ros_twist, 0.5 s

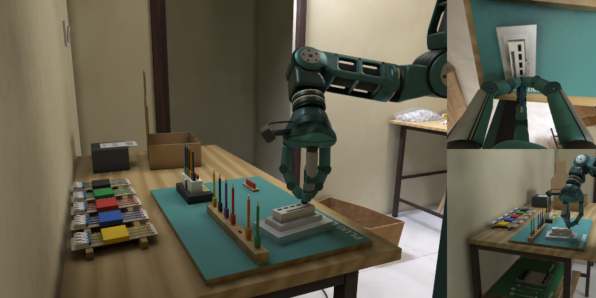R 401 -60 78, 1 0 -100, -43 -90 -1, 2, tips 0 -10 152, 9 5 152, -7 4 151. Base. Camera 779 470 302, -36 -91 -21, -93 37 -1

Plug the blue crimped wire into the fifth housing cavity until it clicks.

twist: {linear: {x: 0.002, y: -0.001, z: 0.010}, angular: {x: 0.00, y: 0.00, z: 0.00}}
gripper: {position: 0.009}
thumb: {thumb_x: 0.000, thumb_y: -0.029, thumb_z: 0.012}
index: {index_x: 0.036, index_y: 0.022, index_z: 0.019}
middle: {middle_x: -0.032, middle_y: 0.017, middle_z: 0.017}
cmd_vel: {linear: {x: 0.000, y: 0.000}, angular: {z: 0.000}}
